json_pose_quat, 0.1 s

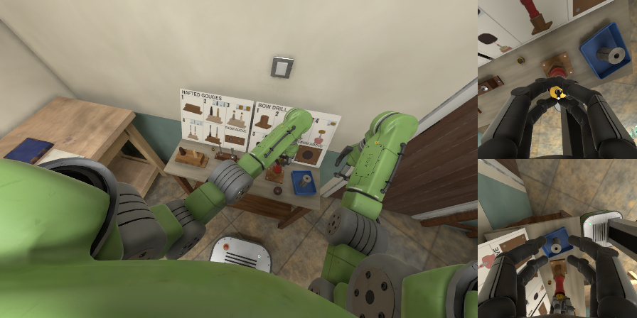R 493 -319 234, 0 0 -100, -99 16 0, 32, tips 19 -24 146, 18 24 147, -18 24 146, -18 -24 147. L 529 -83 170, 0 0 -100, -43 -90 0, 0, tips 20 2 145, 18 -6 146, -18 -7 146, -18 9 147. Base. Camera 101 15 810, 51 13 -85, 24 -97 0
{"right": {"position": [0.493, -0.319, 0.234], "rotation": [0.001, 0.649, -0.761, -0.001], "gripper": 0.032, "thumb": [0.019, -0.024, 0.146], "index": [0.018, 0.024, 0.147], "middle": [-0.018, 0.024, 0.146], "ring": [-0.018, -0.024, 0.147]}, "left": {"position": [0.529, -0.083, 0.170], "rotation": [0.001, 0.976, -0.218, -0.001], "gripper": 0.000, "thumb": [0.020, 0.002, 0.145], "index": [0.018, -0.006, 0.146], "middle": [-0.018, -0.007, 0.146], "ring": [-0.018, 0.009, 0.147]}, "base": [0.000, 0.000, 0.000]}

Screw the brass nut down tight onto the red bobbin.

{"right": {"position": [0.494, -0.319, 0.234], "thumb": [0.019, -0.025, 0.146], "index": [0.018, 0.024, 0.146]}, "left": {"position": [0.528, -0.083, 0.166], "rotation": [0.000, 0.900, -0.437, -0.001], "thumb": [0.018, -0.002, 0.143], "index": [0.018, 0.003, 0.142], "middle": [-0.018, 0.002, 0.142], "ring": [-0.018, -0.003, 0.141]}}
